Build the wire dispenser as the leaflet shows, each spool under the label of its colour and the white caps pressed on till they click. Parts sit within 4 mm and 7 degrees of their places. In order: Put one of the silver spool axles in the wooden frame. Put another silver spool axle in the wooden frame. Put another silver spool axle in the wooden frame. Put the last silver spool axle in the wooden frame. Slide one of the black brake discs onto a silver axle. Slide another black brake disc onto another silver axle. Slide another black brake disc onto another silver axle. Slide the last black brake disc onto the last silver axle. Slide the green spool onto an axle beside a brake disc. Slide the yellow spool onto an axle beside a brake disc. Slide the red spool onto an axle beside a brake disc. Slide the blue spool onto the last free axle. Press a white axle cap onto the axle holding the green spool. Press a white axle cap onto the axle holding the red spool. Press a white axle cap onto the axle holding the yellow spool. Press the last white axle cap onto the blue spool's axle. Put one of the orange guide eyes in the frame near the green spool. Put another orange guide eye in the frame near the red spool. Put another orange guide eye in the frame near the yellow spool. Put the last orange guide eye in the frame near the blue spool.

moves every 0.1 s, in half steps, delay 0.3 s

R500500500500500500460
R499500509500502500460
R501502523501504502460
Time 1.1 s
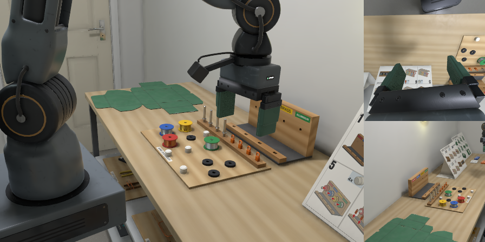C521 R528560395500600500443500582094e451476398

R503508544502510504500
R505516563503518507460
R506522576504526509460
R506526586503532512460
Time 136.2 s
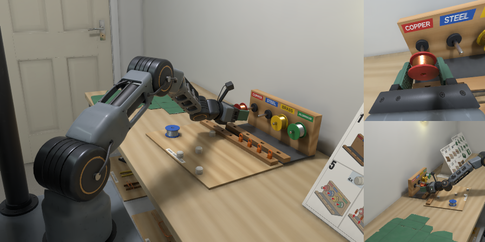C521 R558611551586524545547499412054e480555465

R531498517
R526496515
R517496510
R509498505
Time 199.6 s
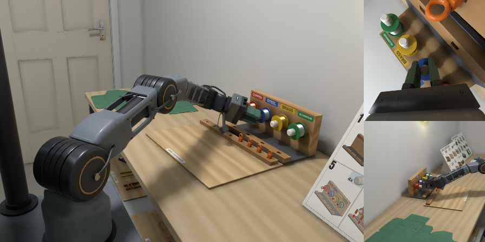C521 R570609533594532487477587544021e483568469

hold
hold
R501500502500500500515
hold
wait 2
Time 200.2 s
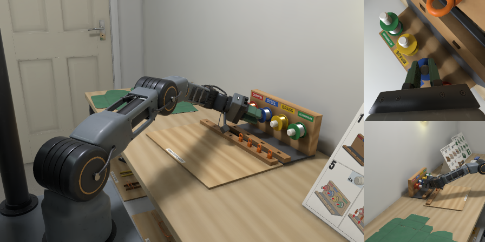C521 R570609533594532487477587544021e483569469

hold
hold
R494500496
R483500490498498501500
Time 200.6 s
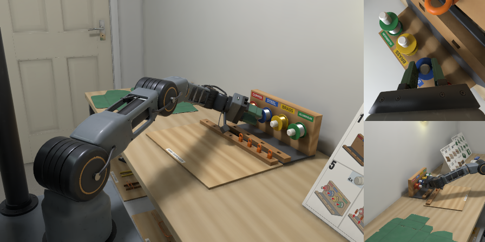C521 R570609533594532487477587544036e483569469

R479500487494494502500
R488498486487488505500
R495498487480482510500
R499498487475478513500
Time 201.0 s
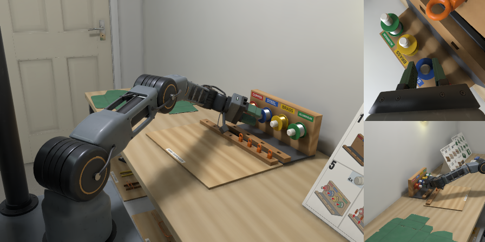C521 R569609532594532487476587543036e482566468

R500498489473476513500
R502500488473476513500
R501498487473476513500
R501498487472474512500
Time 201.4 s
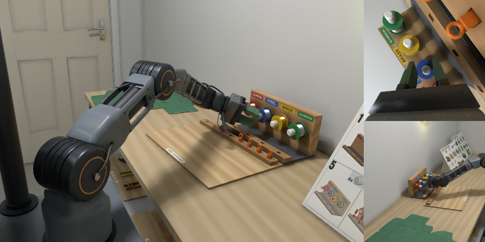C521 R567608529593537494466590528036e481556465

R501498487474474511500
R501498487474474511500
R502498488473474509500
R501498487473474509500
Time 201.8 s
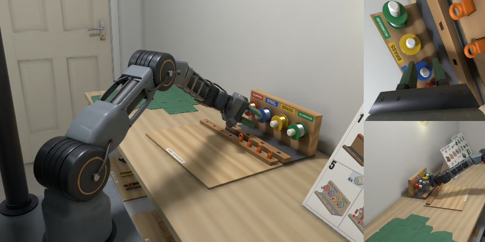C521 R567608527589545503455589502036e482549461

R503500486473474509500
R500500485473472509500
R500498485473472509500
R502498484475474508500
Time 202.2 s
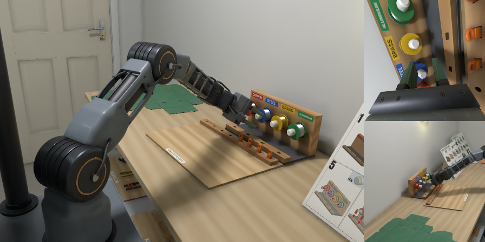C521 R567608524584553510451584475036e482543456

R502498484474472506500
R502500484474472506500
R502498484474472506500
R500498485474470504500
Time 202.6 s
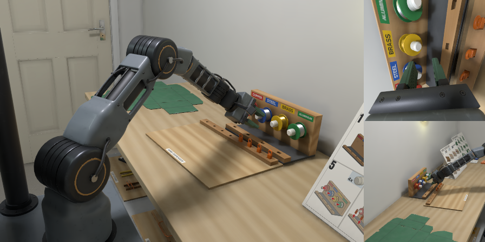C521 R567608521578560516454573450036e483539452

R499498483474470504500
R500498480476470504500
R501500482476468504500
R501498482476470504500
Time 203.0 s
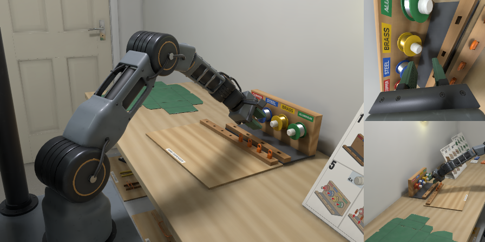C521 R567607517572567520465560428036e483536449

R500500480476470504500
R500500480477468503500
R500500478477468503500
R498498479477468501500
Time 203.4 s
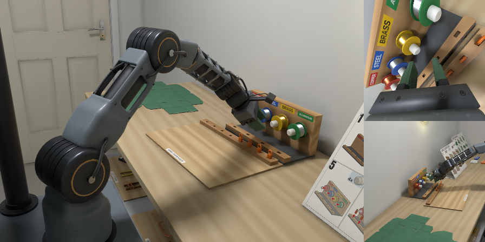C521 R567607513565573523482544412036e484534445

R500498480477466501500
R502500480479466502500
R500500478481466501500
R499500477480466500500
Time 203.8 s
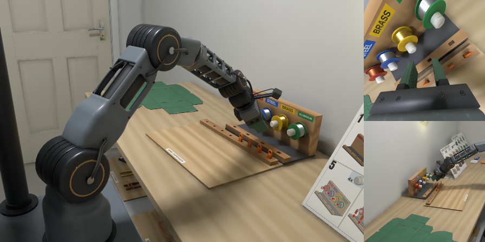C521 R567607509558578525503528404036e484532442

R499502477480468500500
R499506477480468500500
R500506478483470501500
R500506480485474500500
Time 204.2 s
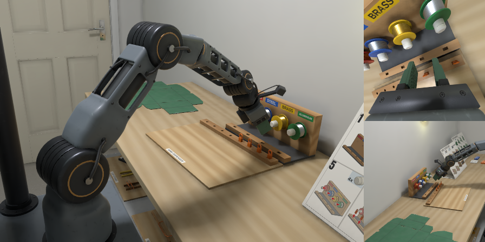C521 R567607504551582526527514405036e485530439

R501512487489482500500
R499518492496490500500
R498520496498496501500
R499514498
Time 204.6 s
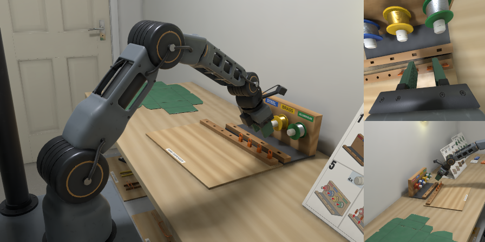C521 R567608500545585526547502412036e486530437

hold
R500502500
hold
hold
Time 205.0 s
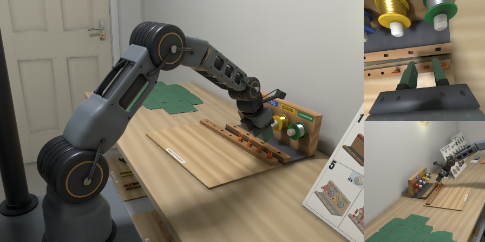C521 R567612498544586526551500414036e487530437

R500510500500500500494
R499520498
R499528498500502500500
R497530499
R497526499
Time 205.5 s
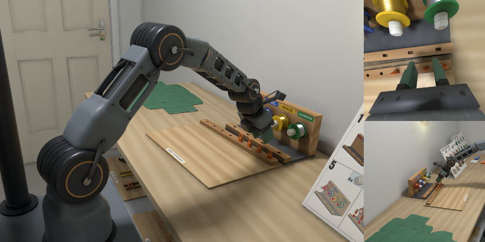C521 R567613498544586526551500414035e487531437

R499520498
R502512499
R500506500
hold
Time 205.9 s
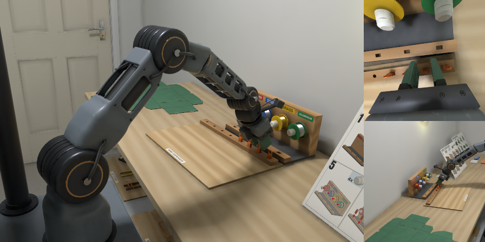C521 R566619498544586526551500414030e488533439

hold
hold
R500500500499500498470
hold
R500500500500500500500
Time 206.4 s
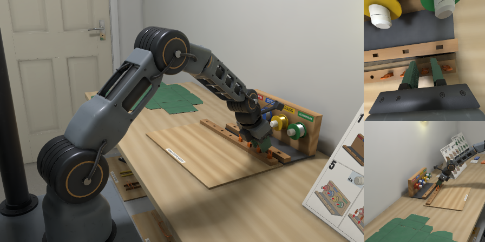C521 R566620498544586526551500414030e489533439

hold
hold
hold
hold
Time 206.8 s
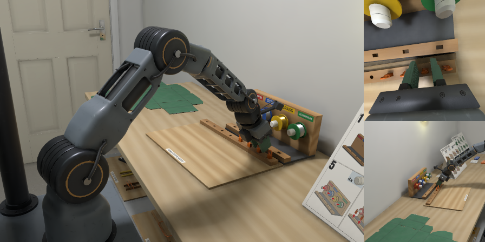C521 R566620498545586525551499414024e489533439

hold
R500486500
R503472501
R514462498499504498500
R530464494497510497500
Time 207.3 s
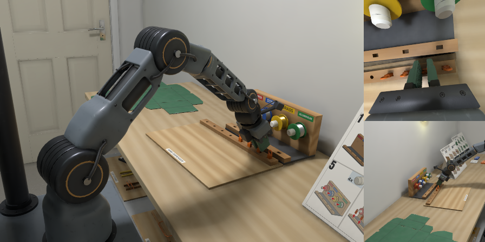C521 R566620498545586525551499414015e489533439

R551466492497510497500
R564472493499508498500
R560482492503502501500
R545492494505494502500
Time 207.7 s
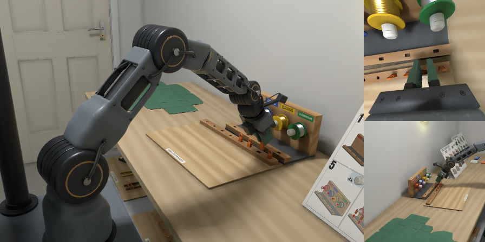C521 R570613498546586523548498412015e488532438

R524504496
R508516499
R500516500500500500500
R503516501
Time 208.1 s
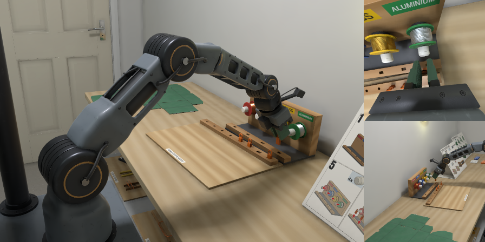C521 R582609496546586523546499411015e494537438

hold
hold
hold
hold
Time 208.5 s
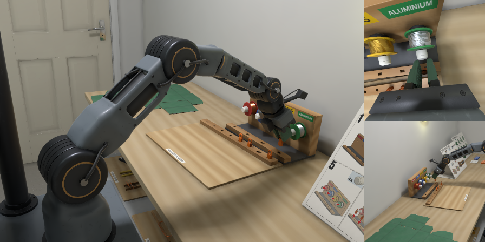C521 R583610496547585525547500412015e495538438

hold
hold
R495508498502502499500
R492518497504502500500
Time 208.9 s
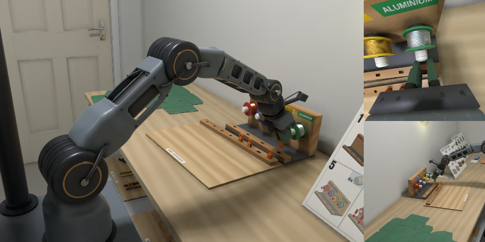C521 R583612496546586524547500412015e496539438

R495522498
R499520498
R500516500
R500510500
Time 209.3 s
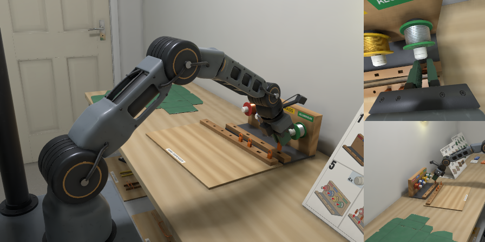C521 R582614496546585525546501411015e495538438

hold
hold
R500500500
hold
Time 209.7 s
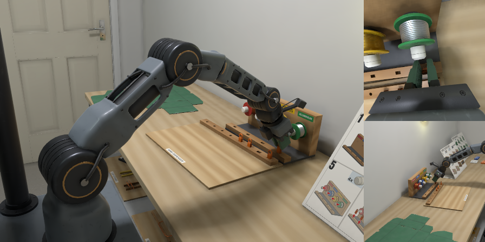C521 R582617496546585525546501411015e496539438

R500502500
R500506500
R500512500
R500512500
R500508500
hold
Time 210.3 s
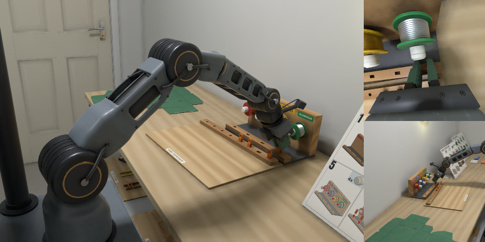C521 R582618496546585525546501411015e496540438

hold
R500504500500502500515
hold
hold
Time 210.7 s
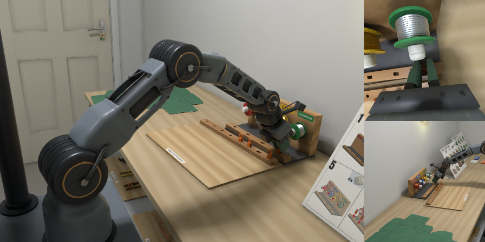C521 R582619496546585525546501411015e497540439

hold
hold
hold
hold
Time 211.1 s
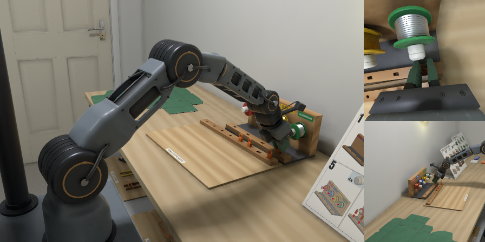C521 R582620495546585525546501411020e497540439

hold
R500490500
R500478500
R489468509
R468466522497498499500
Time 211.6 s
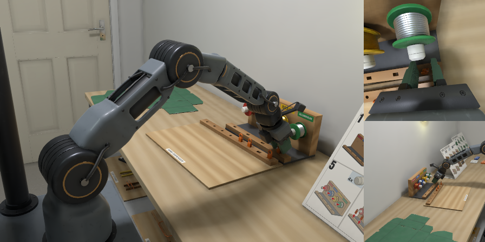C521 R582620496546585525546501411030e497540439

R447468539497498497500
R430474555498496494500
R423480565500496494500
R424484567502496495500
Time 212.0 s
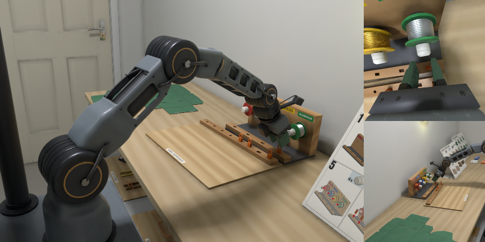C521 R579614498547585525546501411030e494537439

R432490561504496494500
R445496549505496496500
R462506533504496498500
R481514517
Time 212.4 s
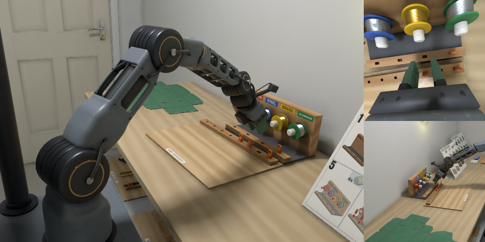C521 R563609511549583526549498413030e485533443

R493518505
R498514501
hold
R502502499
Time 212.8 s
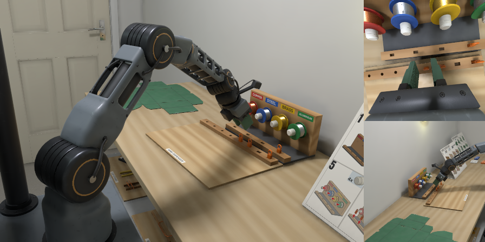C521 R555610518551581529551499414030e481532445

hold
R500500500
hold
R500508500
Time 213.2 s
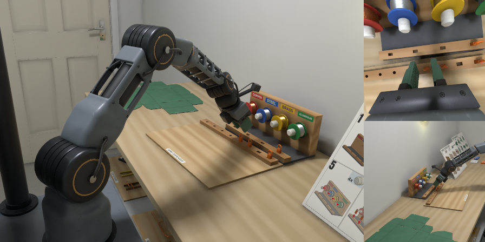C521 R555612518550581529551499414030e481533446

R502522499
R502532499
R500534500
R500528500
R500516500
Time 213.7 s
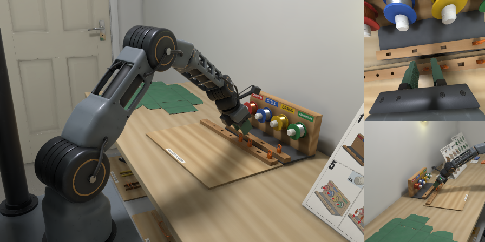C521 R555615518550581529551499414030e482533446

R500506500
R500502500
hold
hold
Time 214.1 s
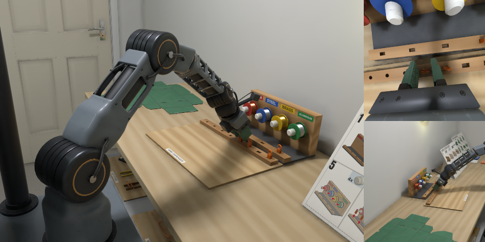C521 R555620518550581529551499414030e483536448

R500500500500500500470
hold
hold
hold
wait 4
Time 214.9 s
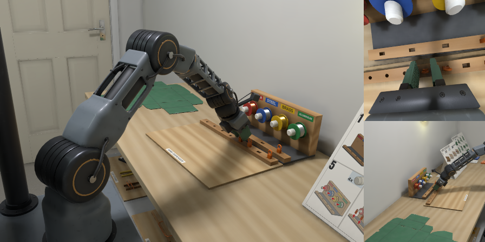C521 R555620519550581529551499414023e483536448

R500492500
R500478500
R499470509
R499470524501500502500
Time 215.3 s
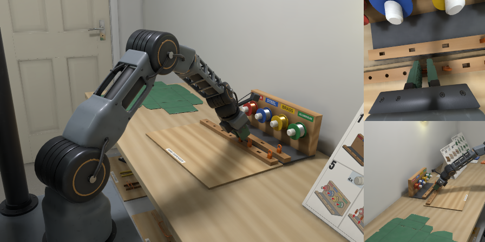C521 R555620519550581529551499414015e483536448

R497474551499502503500
R497478577499504503500
R495482591
R495486591500502500500
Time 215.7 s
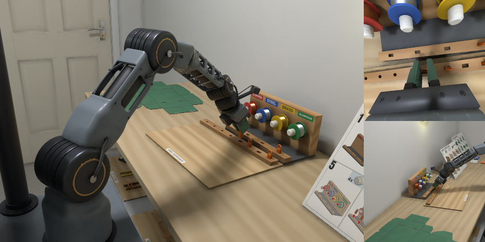C521 R555614522550582529551500414015e482535448

R496492580501504497500
R499500565502504495500
R501508543
R499516518
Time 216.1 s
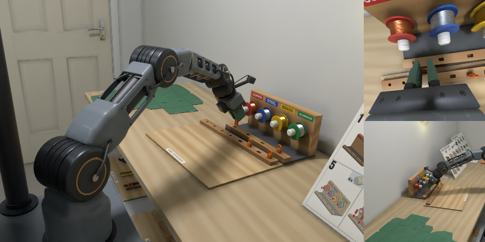C521 R554610541550582527548499412015e483546458

R500516504
R500512500
hold
hold
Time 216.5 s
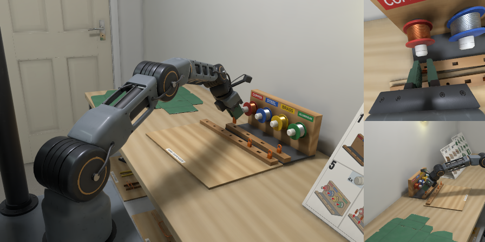C521 R554613549552581527547499412015e484557464

hold
R504506500
R506512500
R504516500
R502514499
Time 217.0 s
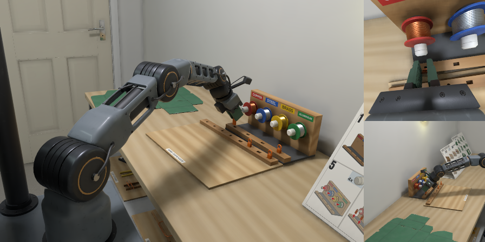C521 R554614549552581527547499412015e484558464

R500512500
hold
R500502500
hold
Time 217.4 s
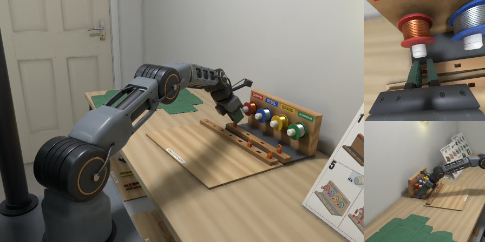C521 R554617549552581527547499412015e484560465

hold
R500504500
R500510500
R502510499
R502506499
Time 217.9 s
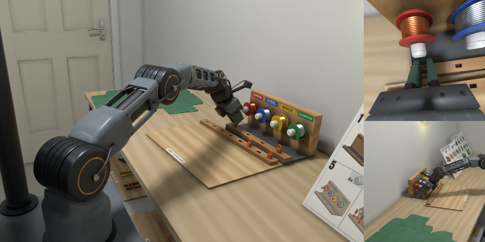C521 R554618549552581527547499412015e484560465

hold
R500504500500502500500
hold
hold
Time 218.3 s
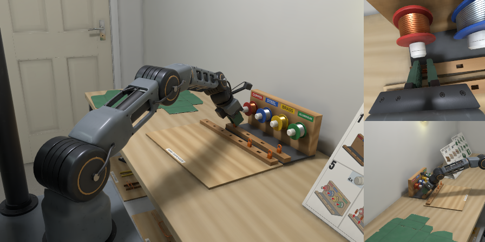C521 R555619549552581527547499412015e485561465

R500504500500500500515
hold
hold
hold
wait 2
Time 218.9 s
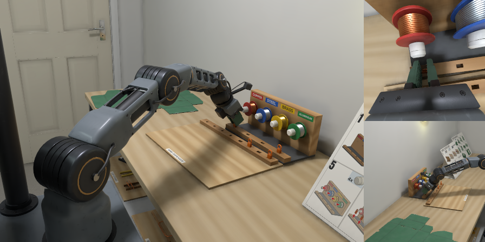C521 R555619549552581527546500411015e485561465

R500496500
R500486500
R500474496
R502468480498498505500
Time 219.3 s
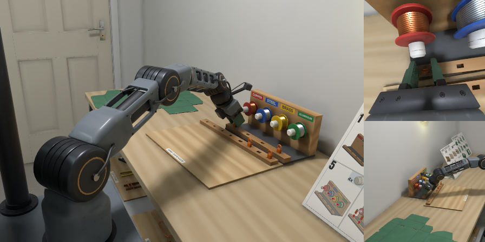C521 R555620549552581527546500411030e485561465

R505468459496498510500
R507474434495498513500
R509480414492496516500
R512486404491496519500
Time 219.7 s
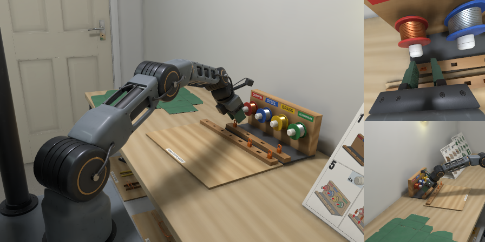C521 R555614546550582526547500412030e485557464

R515490401491498519500
R514492405490498517500
R515494416491498515500
R513502432491498510500
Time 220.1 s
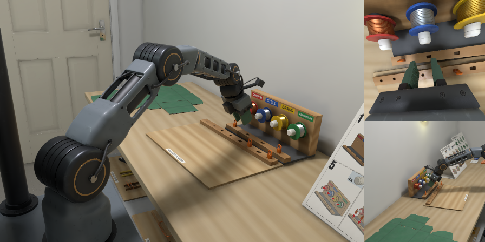C521 R557610527539589523549501413030e486544454

R509506449494498507500
R505514470
R502518490
R500516500
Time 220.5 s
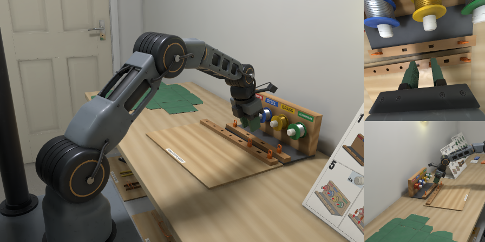C521 R560610511531594518550500414030e488537445

R500508500
hold
R500502500
hold
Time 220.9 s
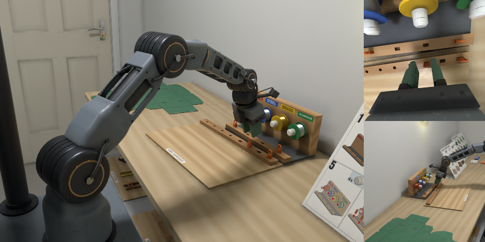C521 R560613508530594517551500414030e488536444

hold
R502508499
R502518499498500501500
R502528499
